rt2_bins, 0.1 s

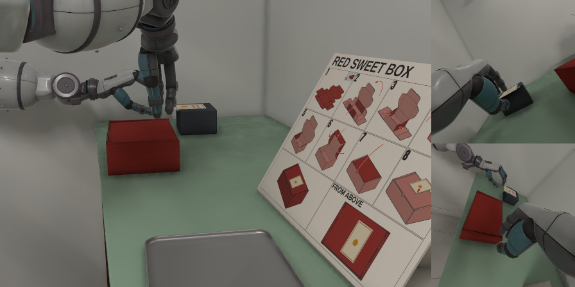R 741 18 154, 1 0 -100, 37 93 0, 24, tips 21 36 153, 30 80 155, 6 80 155. L 781 447 87, 78 -6 -62, -62 4 -78, 24, tips 21 -36 153, 30 -80 154, 5 -80 154. Base. Camera 616 -917 318, 25 94 -25, 97 -25 0

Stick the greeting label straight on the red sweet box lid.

0 128 128 128 128 128 128 204 128 128 128 128 128 128 128 128 128 136 127 126 128 128 128 203 128 128 128 128 128 128 128 128 128 128 128 128
